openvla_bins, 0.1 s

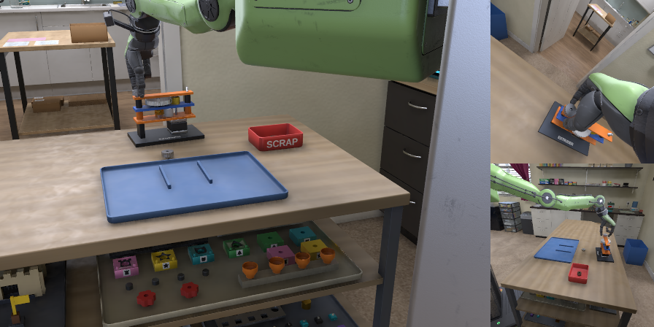R -251 -172 1187, 4 97 24, -38 -21 90, 20, tips 14 22 125, 16 71 125, 6 43 74, -10 40 66. Base. Camera 1245, -1 -93 -36

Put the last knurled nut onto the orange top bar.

128 126 127 128 128 128 54 128 128 128 128 128 128 128 128 128 128 128 128 128 128 128
